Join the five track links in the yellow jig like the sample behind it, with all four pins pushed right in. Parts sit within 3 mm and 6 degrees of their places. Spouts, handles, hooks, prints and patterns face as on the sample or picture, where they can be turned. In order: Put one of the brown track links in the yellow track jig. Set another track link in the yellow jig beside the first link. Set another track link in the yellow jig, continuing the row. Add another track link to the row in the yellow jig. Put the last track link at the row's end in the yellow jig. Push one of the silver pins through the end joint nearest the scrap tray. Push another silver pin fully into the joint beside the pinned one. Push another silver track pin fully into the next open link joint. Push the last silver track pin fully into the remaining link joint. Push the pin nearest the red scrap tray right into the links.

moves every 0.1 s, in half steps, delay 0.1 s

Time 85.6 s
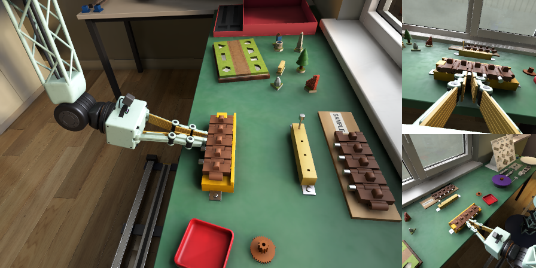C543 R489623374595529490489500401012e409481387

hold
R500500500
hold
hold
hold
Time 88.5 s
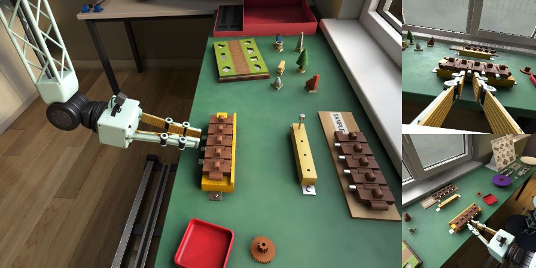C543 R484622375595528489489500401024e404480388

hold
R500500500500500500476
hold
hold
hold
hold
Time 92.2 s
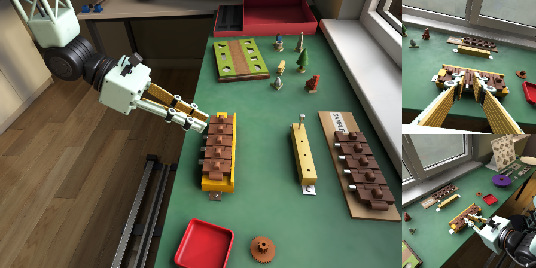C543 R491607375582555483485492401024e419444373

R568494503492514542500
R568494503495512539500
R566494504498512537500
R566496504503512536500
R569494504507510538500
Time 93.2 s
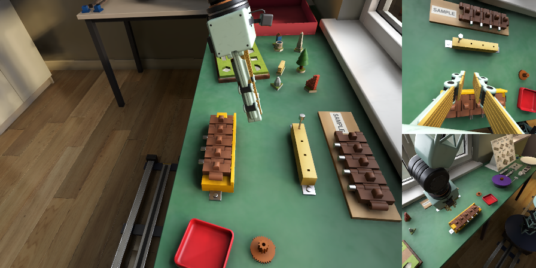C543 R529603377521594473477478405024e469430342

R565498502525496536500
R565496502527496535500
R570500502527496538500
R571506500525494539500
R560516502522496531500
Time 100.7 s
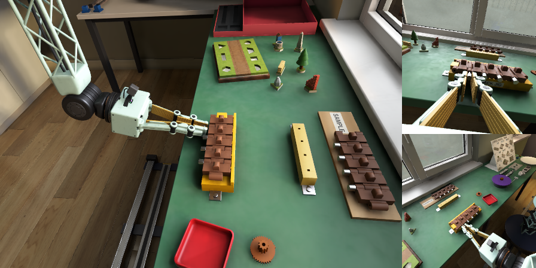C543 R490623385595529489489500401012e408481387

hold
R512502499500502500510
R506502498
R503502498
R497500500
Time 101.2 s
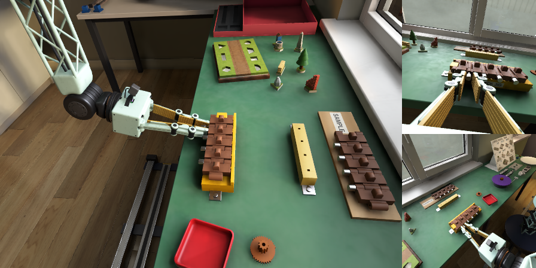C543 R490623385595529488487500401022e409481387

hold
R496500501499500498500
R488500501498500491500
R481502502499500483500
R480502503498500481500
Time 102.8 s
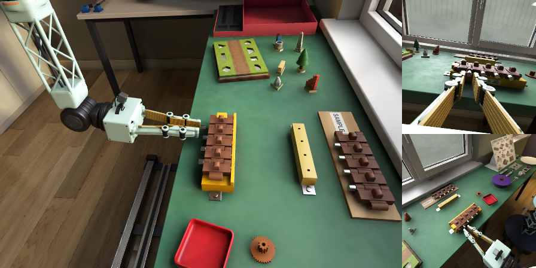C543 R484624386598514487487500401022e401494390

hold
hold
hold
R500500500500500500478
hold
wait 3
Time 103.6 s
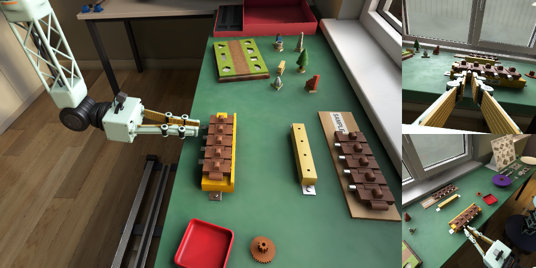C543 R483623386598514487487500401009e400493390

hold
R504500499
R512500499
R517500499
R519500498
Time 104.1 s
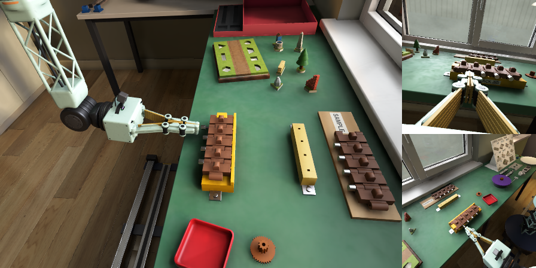C543 R485623386598514487487500401000e401493390

R520500497
R528502496
R532504495
R535504496
R532506495
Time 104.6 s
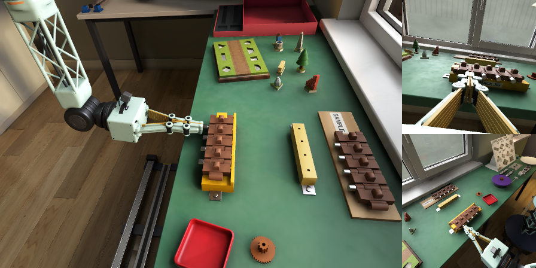C543 R487623386598514487487500401000e404494390

R502500499500500500500
R503500500
hold
R504500499
hold
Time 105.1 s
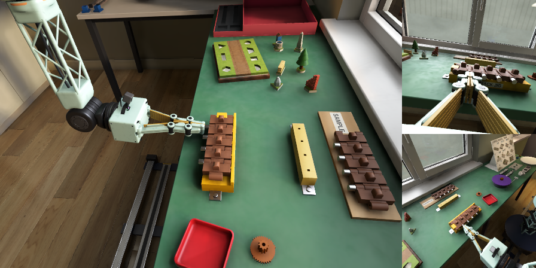C543 R488623386598513487487500401000e405494390

hold
R497500500
R490502500
R483504501500500503500
R481506502
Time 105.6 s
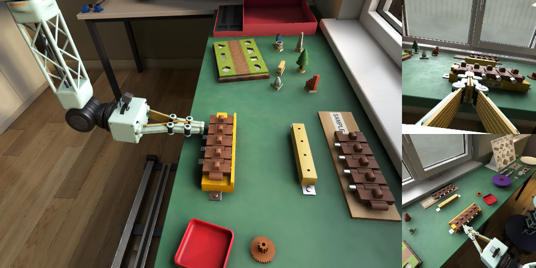C543 R487623386598513487487500401000e404494390

R486504501
hold
R497500500
R498500501
hold
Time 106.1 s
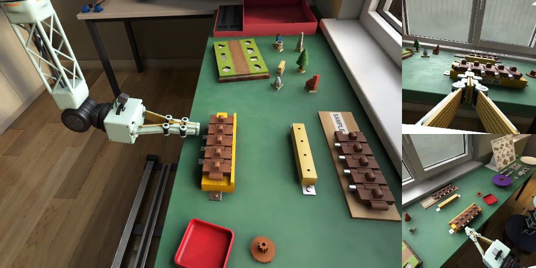C543 R484624386598515487487500401000e401494390

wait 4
R498500501
hold
hold
hold
R499500486
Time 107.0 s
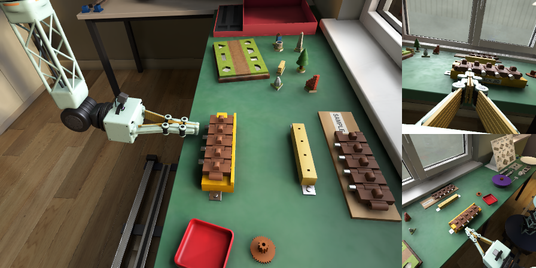C543 R484624386598515487487500401000e401494390

R496498465
R491498436
R488496410
R489496395
R492496395
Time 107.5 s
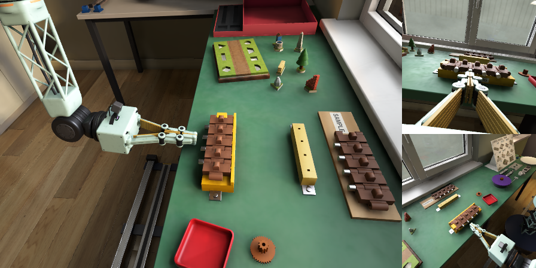C543 R482624373598515489488500401000e400493390

R499498414
R510498441
R521500468
R523502487
R522502496
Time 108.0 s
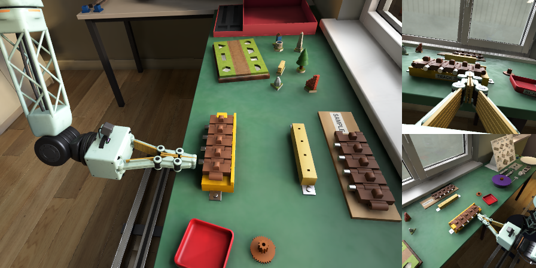C543 R483623354598515489489500401000e403496390

R520504497
R522504498
R522504498
hold
R519504498
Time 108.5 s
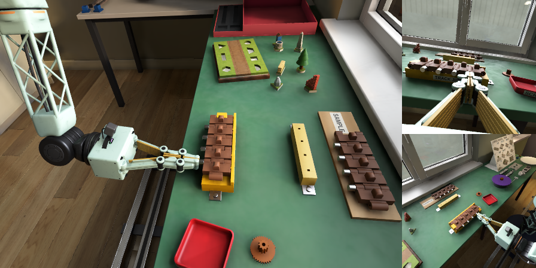C543 R484623353598514487487500401000e405497390

R510502500
R500500500
R497500500
R496500501
hold
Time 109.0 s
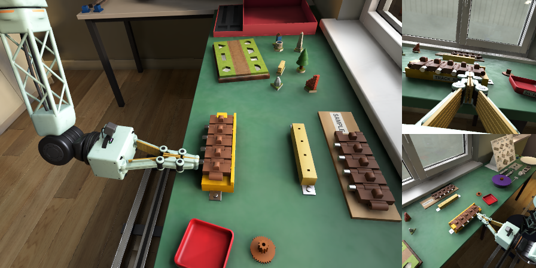C543 R484623353598515487487500401000e404496390

R497500500
hold
hold
R488496501500500500540
R472492504
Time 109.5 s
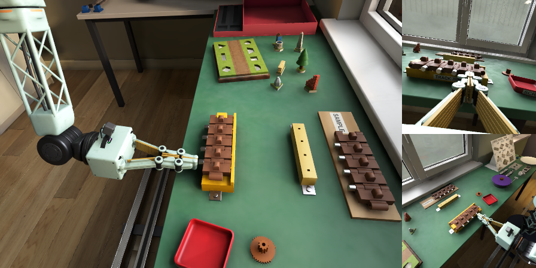C543 R483623353598515487487500401000e403496390

R448484508
R432478510
R431478508
R445482507
R464488505
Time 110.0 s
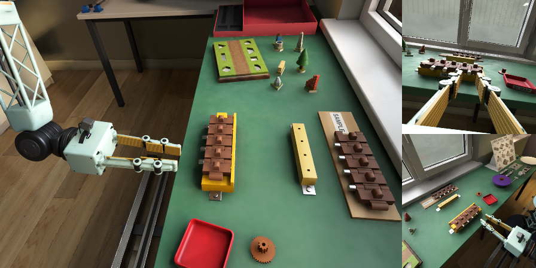C543 R469619355598515488488500401040e386491391

R477494503
R488498501
R494498502
R497498502
hold
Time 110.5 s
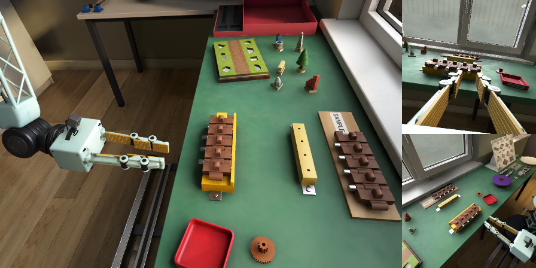C543 R463617356598515488488500401040e379489390

hold
hold
hold
hold
hold
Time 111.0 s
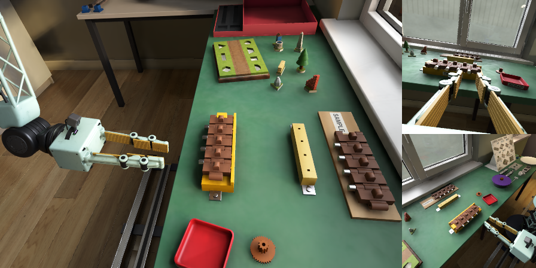C543 R463617356598515487487500401040e379489390

hold
hold
hold
hold
hold
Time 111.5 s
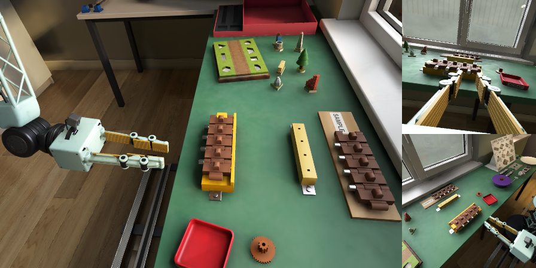C543 R463617356598515487487500401040e379489390

done
